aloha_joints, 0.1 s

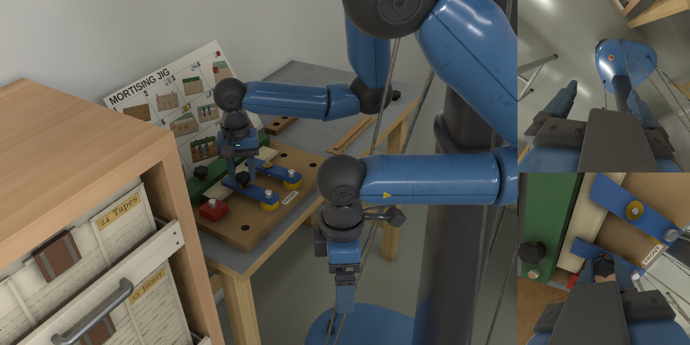R joints -10 -12 118 0 -105 97, 351 -167 883, 0 0 -100, -100 -6 0, 36. L joints 0 -51 145 0 -94 0, 139 216 925, 0 0 -100, 0 -100 0, 94. Torso joints 756. Base. Camera 180 807 1596, 11 -81 -58, -99 -6 -11
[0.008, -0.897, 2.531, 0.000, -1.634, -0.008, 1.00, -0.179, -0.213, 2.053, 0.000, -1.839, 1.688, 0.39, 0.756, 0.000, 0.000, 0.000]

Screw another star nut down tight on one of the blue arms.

[0.007, -0.896, 2.530, 0.000, -1.635, -0.007, 1.00, -0.178, -0.213, 2.052, 0.001, -1.838, 2.194, 0.29, 0.756, 0.000, 0.000, 0.000]
